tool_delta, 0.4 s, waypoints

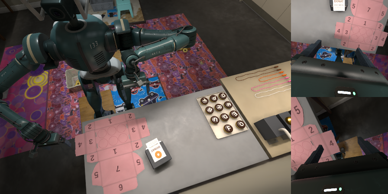R -510 822 134, 8 98 -17, -99 6 -13, 110. L -59 636 360, 7 95 -30, -97 1 -22, 110. Base. Camera 946, -2 88 48, 100 2 0

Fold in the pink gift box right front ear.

R510439556497514485500 L500500500 B500500500
